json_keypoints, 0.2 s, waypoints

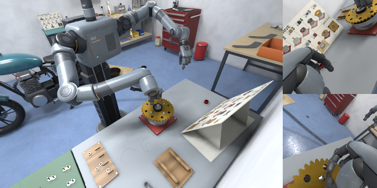R 527 -28 119, 0 0 -100, -27 96 0, 2, tips 17 32 107, 25 57 109, 6 45 65, -13 42 58. L 517 347 184, 0 0 -100, -76 65 0, 36, tips 17 -10 124, 27 -82 125, 6 -44 75, -13 -40 67. Base. Camera 851 -485 668, -51 56 -66, 77 63 -6
{"right": {"points": [526.7, -27.7, 239.1, 529.9, -38.8, 119.1, 523.9, -17.2, 119.1], "thumb": [17.3, 31.6, 107.5], "index": [24.8, 56.6, 109.0], "middle": [5.6, 44.5, 65.3], "ring": [-13.4, 41.9, 57.9]}, "left": {"points": [517.0, 347.9, 303.7, 495.5, 365.5, 183.7, 538.0, 329.2, 183.7], "thumb": [16.5, -10.3, 123.8], "index": [26.7, -81.6, 125.2], "middle": [5.6, -43.9, 75.0], "ring": [-13.1, -40.2, 66.9]}, "base": [0.0, 0.0, 0.000]}

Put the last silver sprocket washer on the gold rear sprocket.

{"right": {"points": [525.1, -28.4, 237.9, 527.9, -38.3, 118.0, 522.5, -19.0, 117.9], "thumb": [18.2, 35.6, 105.9], "index": [24.8, 52.9, 107.6], "middle": [5.6, 44.6, 65.3], "ring": [-13.3, 41.9, 57.8]}, "left": {"points": [516.8, 347.8, 303.8, 495.5, 365.3, 183.8, 537.7, 329.2, 183.8], "thumb": [16.4, -10.4, 123.8], "index": [26.4, -81.8, 125.2], "middle": [5.6, -43.9, 75.4], "ring": [-13.1, -40.2, 67.1]}}
